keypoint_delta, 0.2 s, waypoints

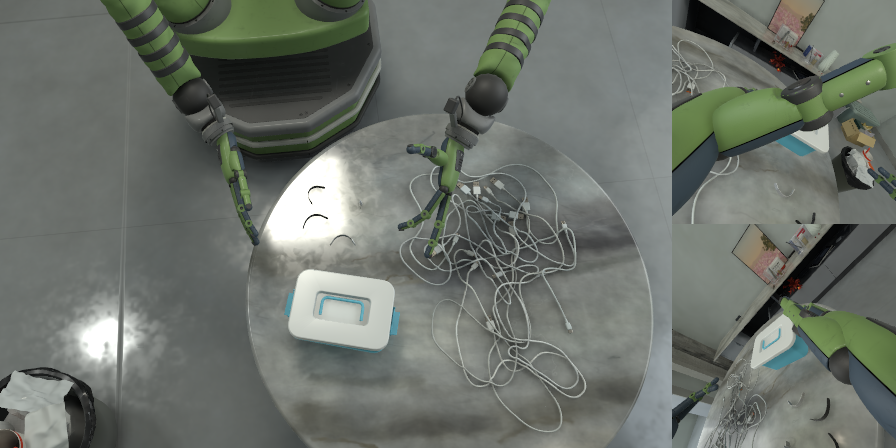R -131 1145 532, 94 24 -24, -29 16 -94, 31, tips 62 122 85, 27 162 112, 4 174 119. L 82 1135 498, -86 46 -21, -28 -10 95, 108, tips 144 -20 46, 23 -110 144, 4 -175 118. Camera 1777, -3 93 36, 100 3 0

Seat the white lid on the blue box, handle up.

R500498503498501496501499505t500500499i500500500m500500500 L505490513508510502501507509t500500500i499500501m500502501
